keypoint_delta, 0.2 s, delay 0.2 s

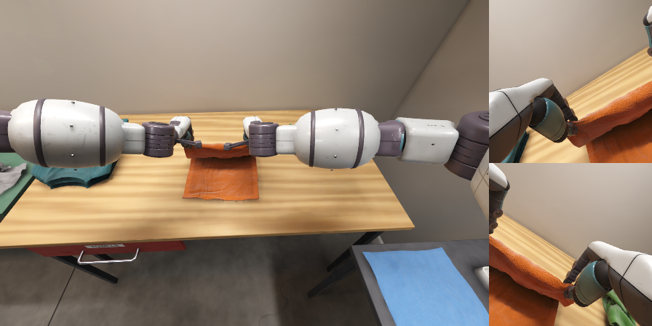R 21 536 575, -2 95 30, -4 -30 95, 0, tips 20 43 154, 30 63 155, 4 62 155. L -214 535 576, -1 95 31, 6 31 -95, 0, tips 21 -44 154, 30 -64 155, 6 -64 154. Base. Head 0 49. Camera 1498, 0 75 66, 100 0 0

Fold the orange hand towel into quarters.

R501521448500496513500494512t507542482i498474487m503486493 L501521450500497509500495509t505459481i498529486m501512493 B500500500
